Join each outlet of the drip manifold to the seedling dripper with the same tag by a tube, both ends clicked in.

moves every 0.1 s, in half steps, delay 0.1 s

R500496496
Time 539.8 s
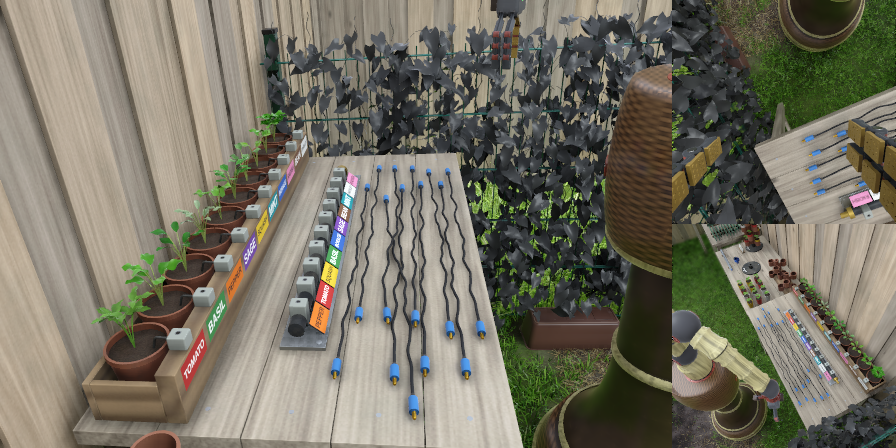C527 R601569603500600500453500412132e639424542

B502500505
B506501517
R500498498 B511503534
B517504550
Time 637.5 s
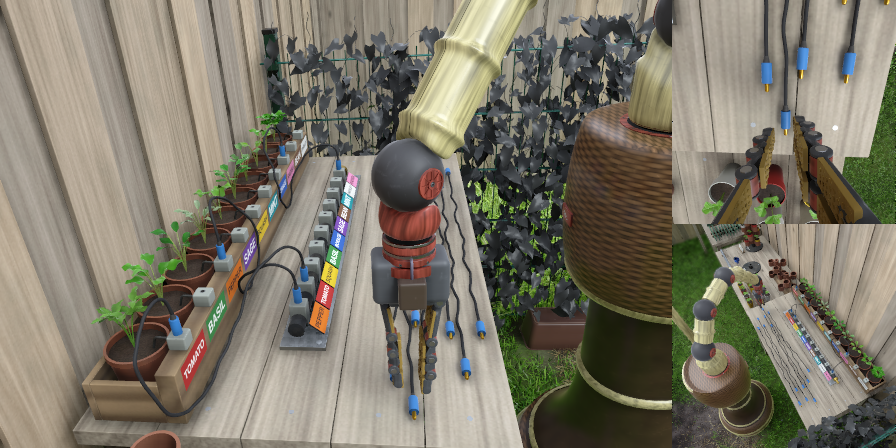C527 R514625389500600495600500496022e575483438

R502502496
hold
hold
hold
hold
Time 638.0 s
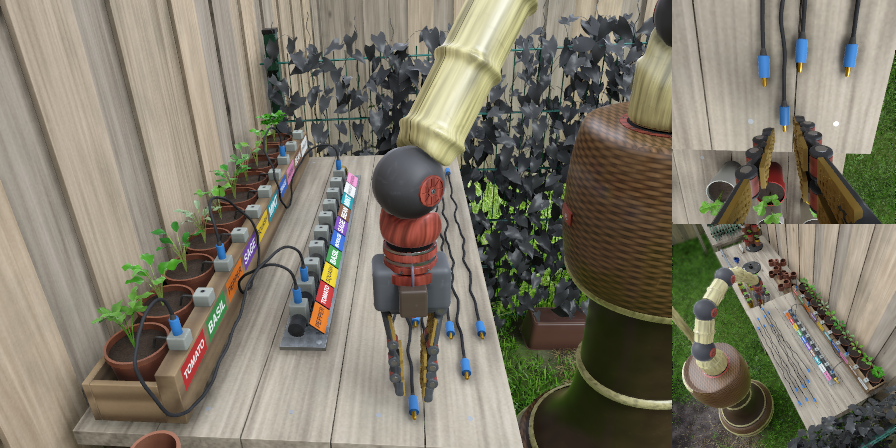C527 R514626388500600493600500496022e574483438

hold
R504496504
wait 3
R501502508
R503510514500502500500
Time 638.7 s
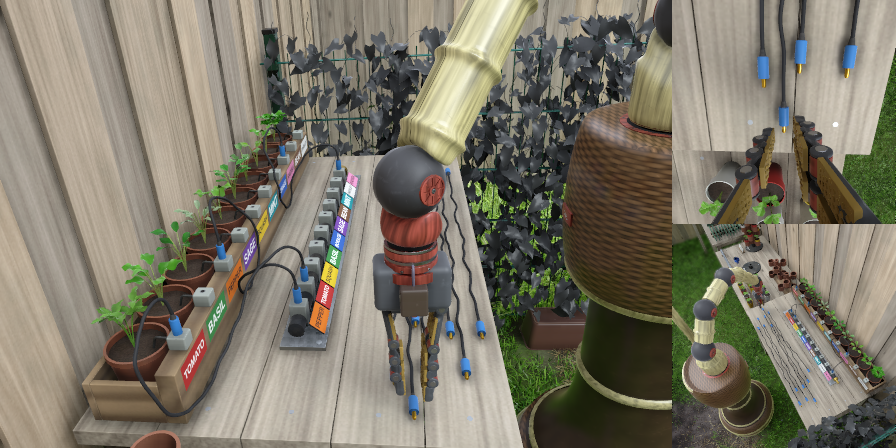C527 R514626389500600493600500496022e574483439

R504522522500504500500
R506528526
R506530524500502500500
R503526518498502502500
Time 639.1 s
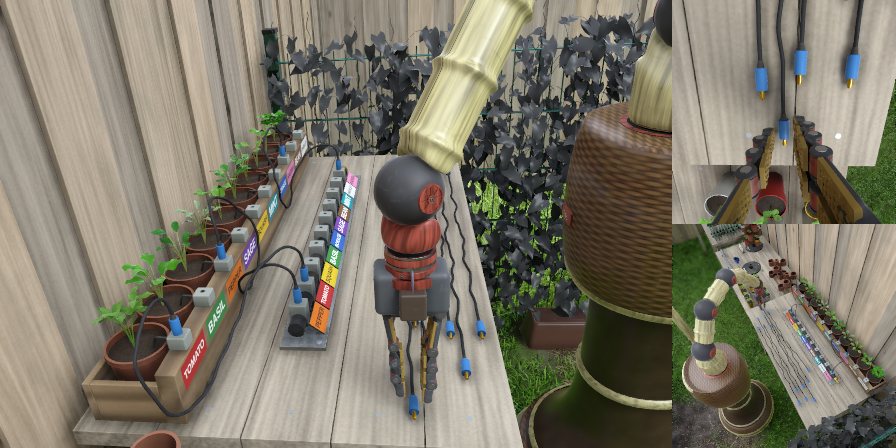C527 R514632393500600494600500494022e573486440

R501520510
R502512504
R502506500
R502502502
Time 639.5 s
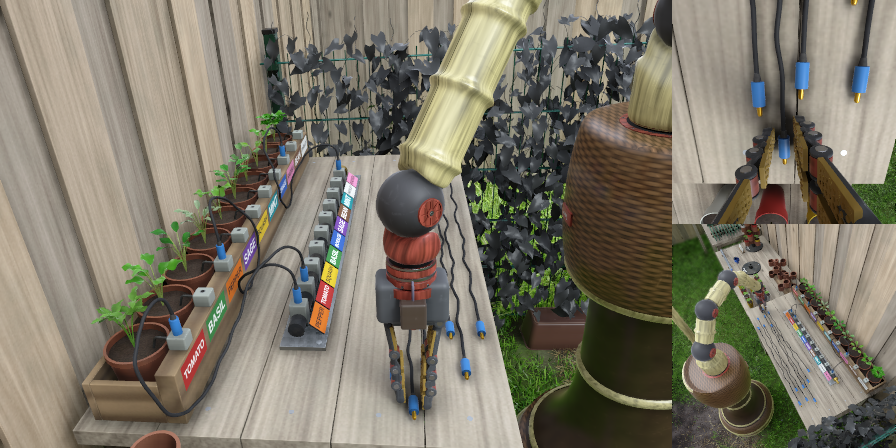C527 R514636395499600493600500493022e572488440

R504500502
hold
hold
R502500502500500500478
hold
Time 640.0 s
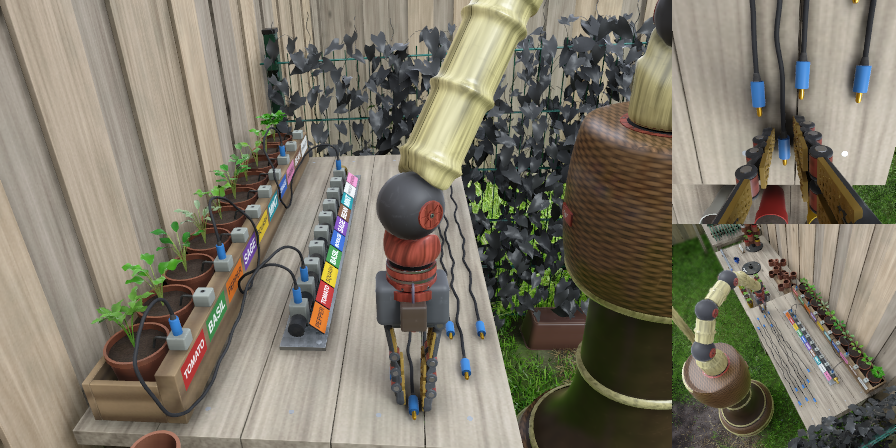C527 R514636395499600493600500493022e572488440

hold
hold
hold
hold
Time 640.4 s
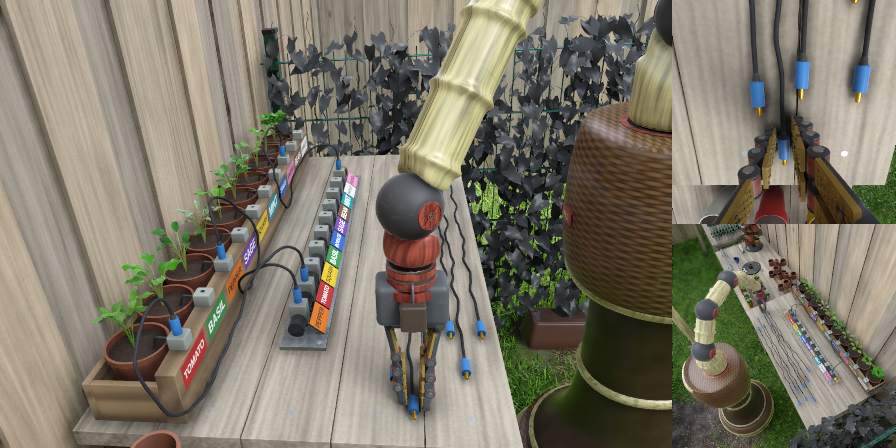C527 R514637394500600493600500493014e572488440

hold
hold
hold
hold
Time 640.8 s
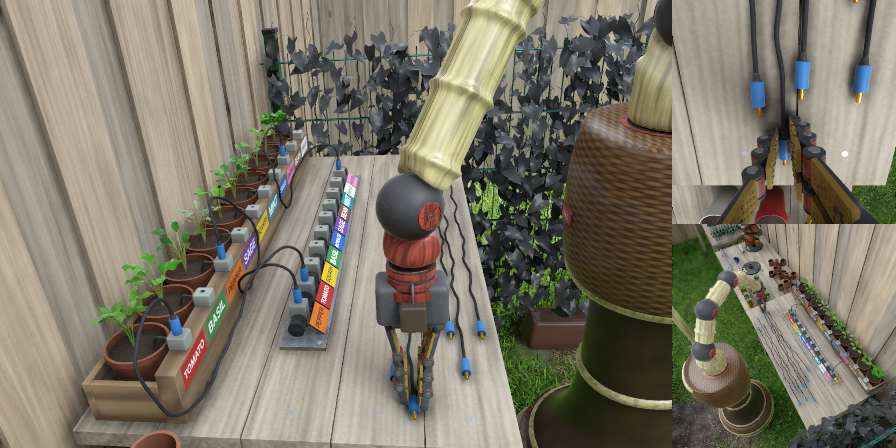C527 R514637394500600493600500493012e572488440

R502496502
R502488504
R502478506502498500500
R499464516510492499500
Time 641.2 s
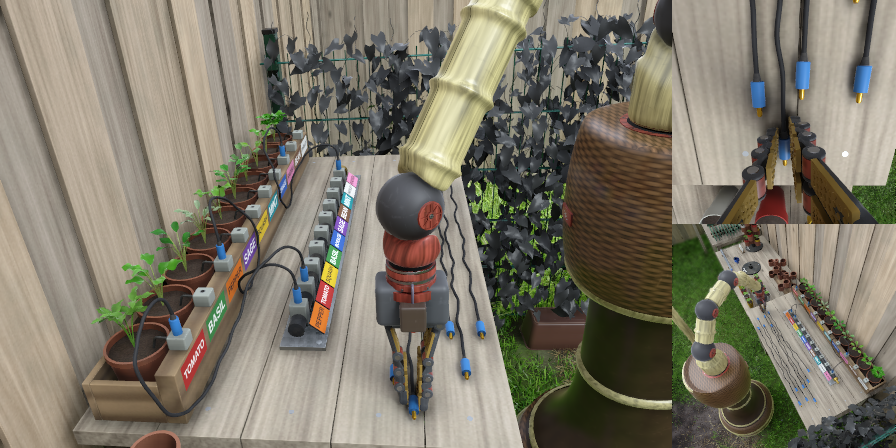C527 R514636395499600493600500493012e572487440

R494458532520484499500
R486458553532472502500
R481462575544462505500
R474466588553454510500
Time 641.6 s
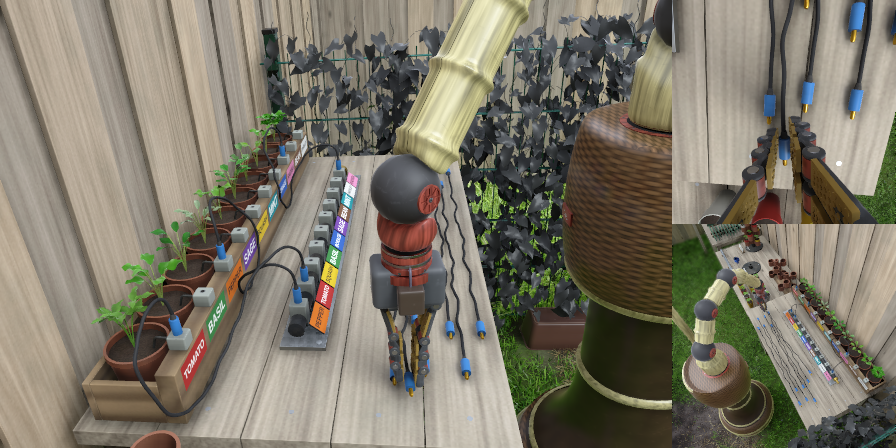C527 R512628403499600509600500509012e573484439

R471472596559450514500
R471474600561450520500
R469474600561452524500
R469472598560456530500
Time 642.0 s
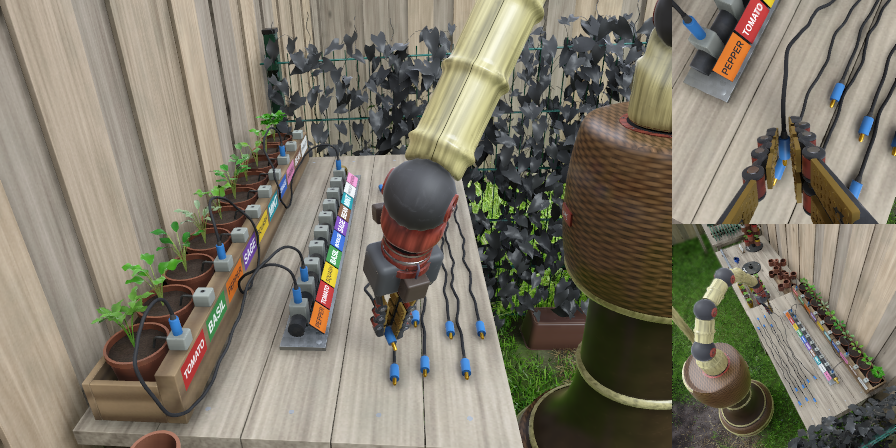C527 R506623423479587544591500542012e576485436

R471472598560462538500
R469470598559466544500
R469472596559468546500
R468472592555472548500
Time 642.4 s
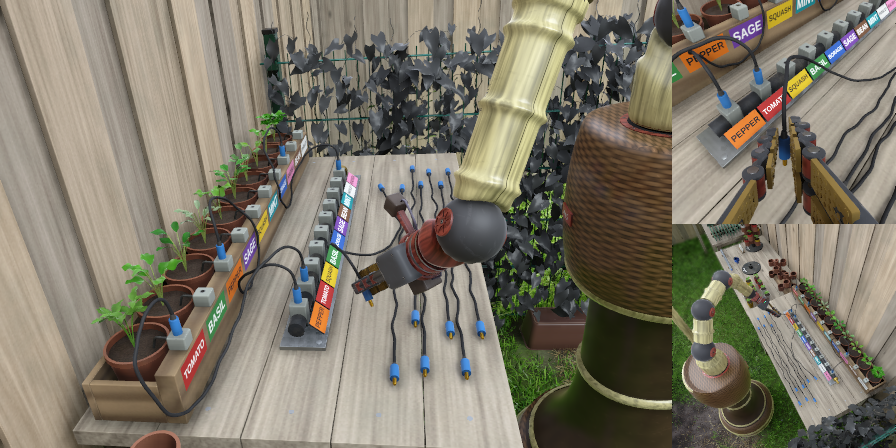C527 R499618443446554565576499565012e578493434

R468474590549474549500
R462480582537478543500
R457490573528482532500
R452496563517490519500
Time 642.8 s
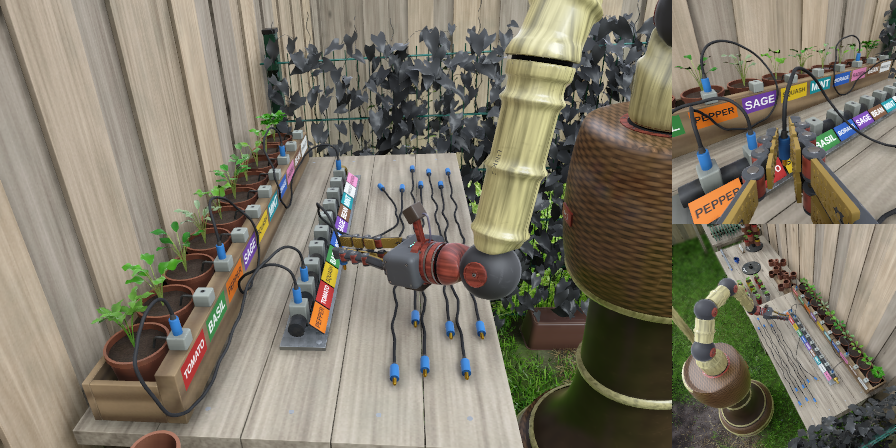C527 R491614460425513564565499576012e572508439

R452502555507496509500
R457502543
R466500532
R479498521
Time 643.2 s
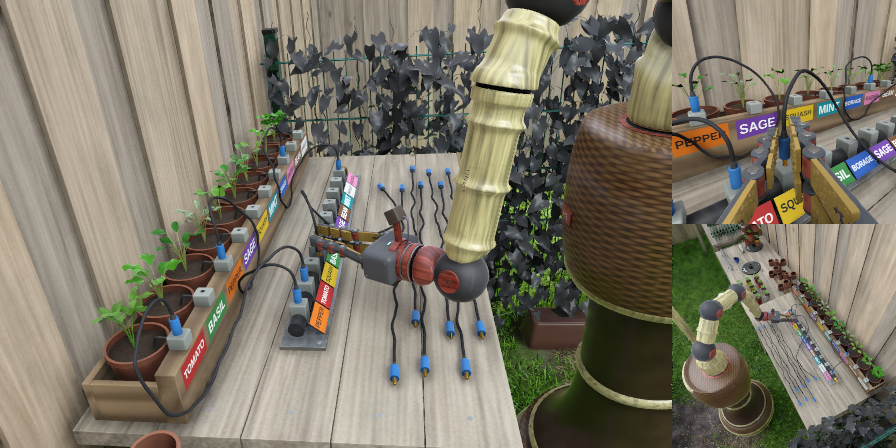C527 R481614470422505563563498578012e566513446

R489498513
R497498508
R500496504
hold
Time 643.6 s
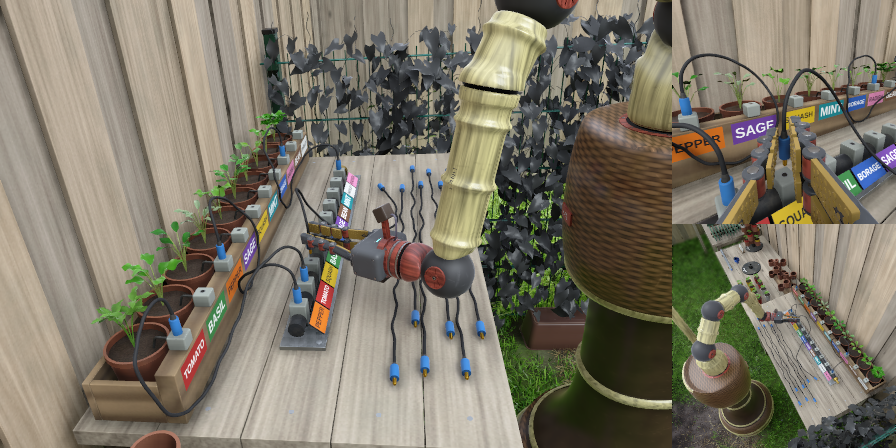C527 R478615473422506563563498578012e565513448

hold
hold
R502502500
R502506500
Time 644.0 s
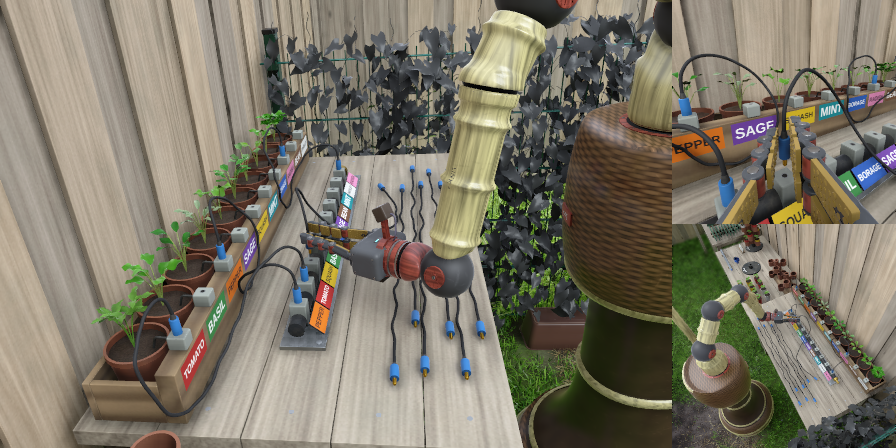C527 R478615473422506563563498578012e565513447

R502512502
R502514502
R504516502
R504514502
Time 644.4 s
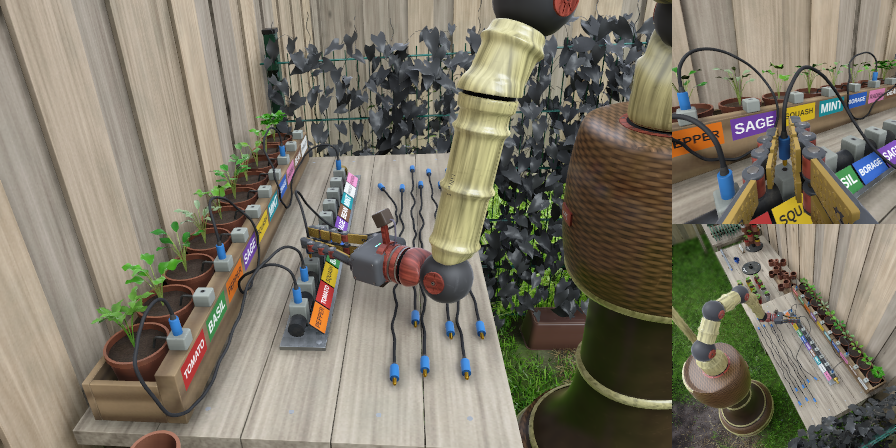C527 R478618473422505563563498578012e564517447

R504512502498498498500
R504512504
R504510504
hold
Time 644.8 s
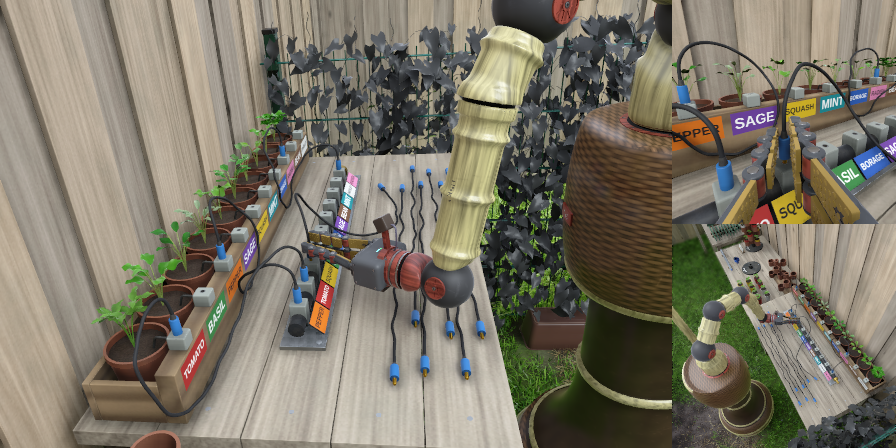C527 R478620473422506562562499578012e564518447

hold
R506514504498500496500
R508524505
R508530507498500494500
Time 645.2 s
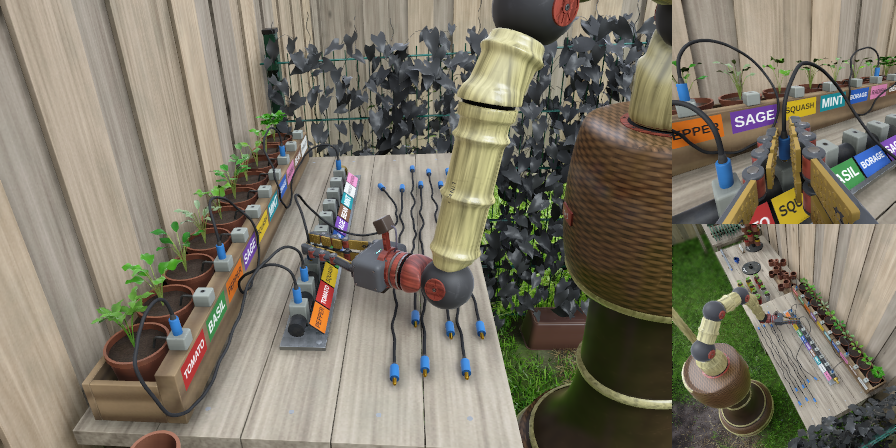C527 R478620472422505562562499578012e564519447

R510536507
Re508522505
R510528507
hold
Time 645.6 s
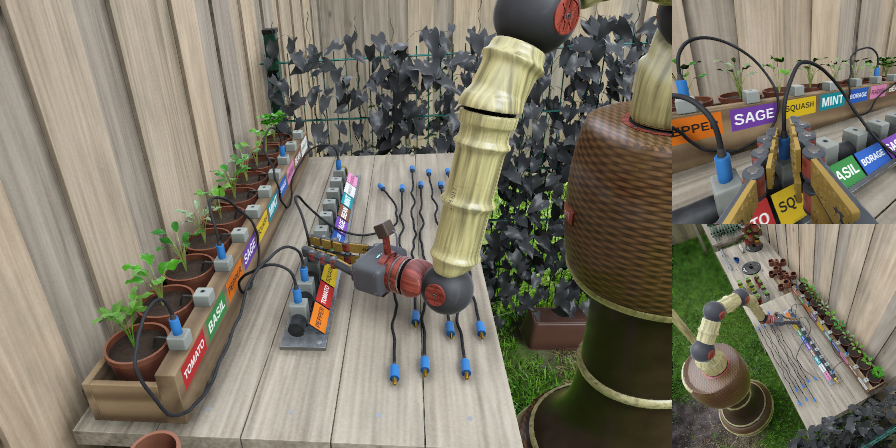C527 R478622472422504562562498578012e564522447

R510526507
R508514505496500496500
R504502502498500498500
R504496502500500500500
R502492500
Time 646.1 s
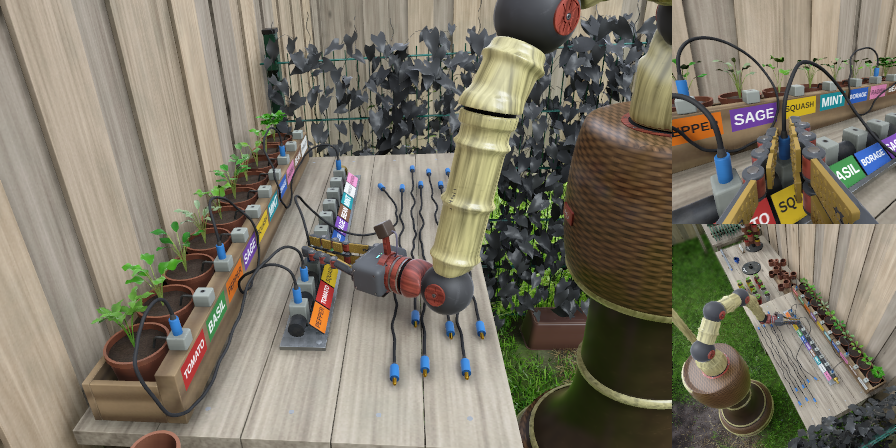C527 R478622472422504562562498578012e564521447

hold
R504496502
hold
hold
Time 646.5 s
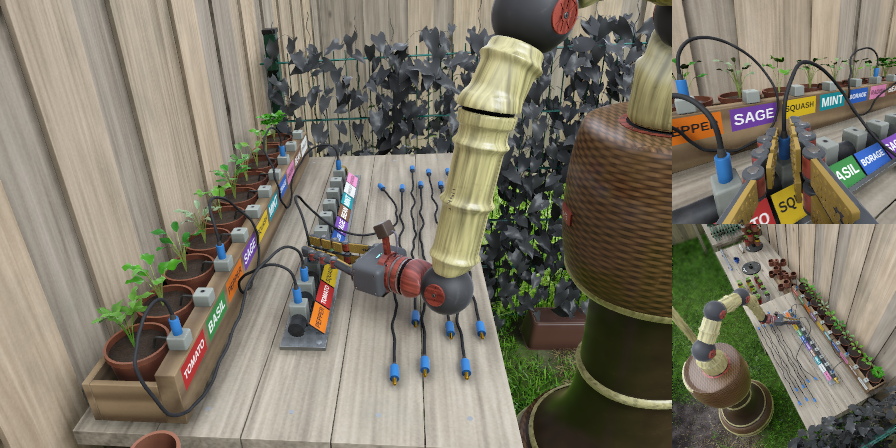C527 R478622472422504562562498578012e565521447

R504496502498500500510
hold
R504496500500500500500
hold
hold
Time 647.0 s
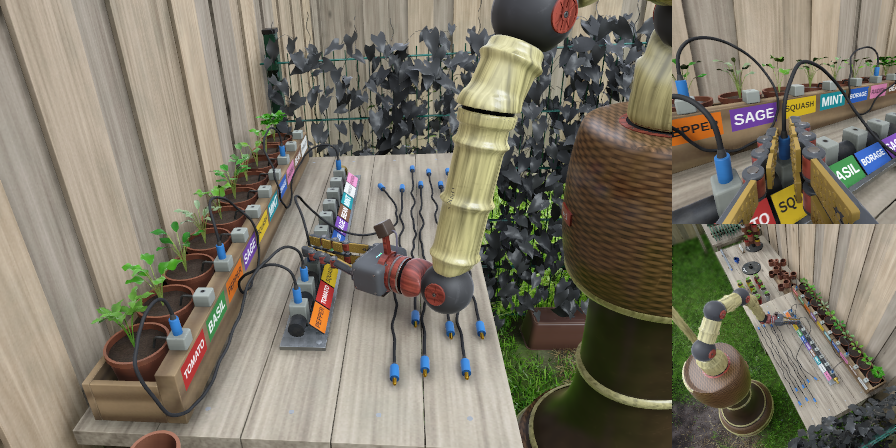C527 R478622472422504562562498578014e565520447

R502496502
hold
hold
R504494498
R510492495
